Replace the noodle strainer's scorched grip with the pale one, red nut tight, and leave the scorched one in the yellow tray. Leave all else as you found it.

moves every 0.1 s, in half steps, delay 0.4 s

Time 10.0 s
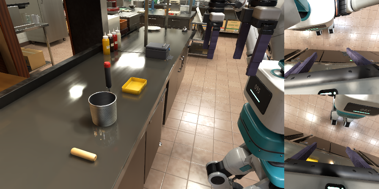C532 R579573457500600500487500401128e632532503 L585560389500600500486500401128e613528329

hold
R500496500 L500496500
R500484500e500484500 L500484500e500484500
R500470500e500468500 L500470500e501468498
R500458500e500458500 L500458500e500458500
R500448500e499456497 L500448500e500456504
R500448500e499456497 L500450500e500456504
R500458500e500458500 L500458500e500458500
R500460500e500458500 L500458500e502458501
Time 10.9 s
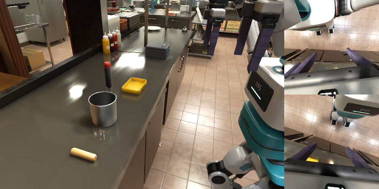C532 R579568457500600500487500401128e632528503 L585555389500600500486500401128e613525329

R500458500e500458500 L500456500e502458501
R500458500e500458500 L502458501e500458500
R500460500e500458500 L500462500e498460499
R500460500e500460500 L500462500e498460499
R500466500e501460503 L500466500e499462497
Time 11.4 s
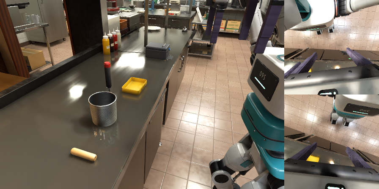C532 R579555457500600500487500401128e632516503 L585542389500600500486500401128e613513330

R500480500e502468505 L500478500e499468493
hold
hold
hold
hold
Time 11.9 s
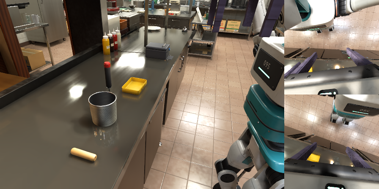C532 R579545457500600500487500401128e632505503 L585532389500600500486500401128e613502330

hold
B502500500
B509500498
B520500496
B532500494
B542500492
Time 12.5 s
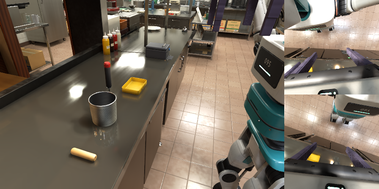C532 R579545457500600500487500401128e632503503 L585532389500600500486500401128e613500329

B551499490
B558499488
B562499488
B564500488
B564500487
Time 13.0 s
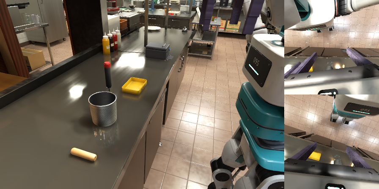C532 R567544460500600500485500401128e621503506 L572531392500600500485500401128e599500331

B562499487
B557499489
B551499490
B542500492
R504498497 B532500494
